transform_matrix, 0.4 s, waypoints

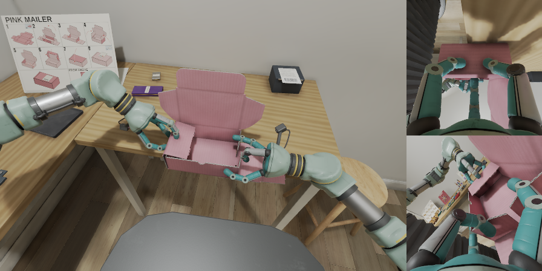R 448 -21 888, 14 99 -3, 21 -6 -98, 88, tips 0 27 98, 66 32 145, -49 24 147. L 493 176 864, -3 -67 -74, 88 33 -33, 38, tips 0 27 147, 23 -13 146, -24 -13 146. Base. Head 8 48. Camera 100 13 1339, 66 9 -75, 14 -99 0
right matrix: 0.969 0.206 0.137 0.448 -0.127 -0.061 0.990 -0.021 0.213 -0.977 -0.033 0.888; gripper: 0.088; thumb: 0.000 0.027 0.098; index: 0.066 0.032 0.145; middle: -0.049 0.024 0.147
left matrix: -0.471 0.882 -0.026 0.493 0.663 0.335 -0.670 0.176 -0.582 -0.333 -0.742 0.864; gripper: 0.038; thumb: 0.000 0.027 0.147; index: 0.023 -0.013 0.146; middle: -0.024 -0.013 0.146
base: 0.000 0.000 0.000
head: 0.140 0.839

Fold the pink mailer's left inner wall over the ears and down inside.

right matrix: 0.977 0.163 0.136 0.449 -0.128 -0.056 0.990 -0.022 0.169 -0.985 -0.034 0.880; gripper: 0.090; index: 0.064 0.046 0.143; middle: -0.048 0.025 0.147
left matrix: -0.472 0.882 -0.012 0.494 0.795 0.420 -0.437 0.170 -0.380 -0.216 -0.899 0.864; gripper: 0.037; thumb: 0.000 0.027 0.146; index: 0.022 -0.015 0.147; middle: -0.023 -0.012 0.146
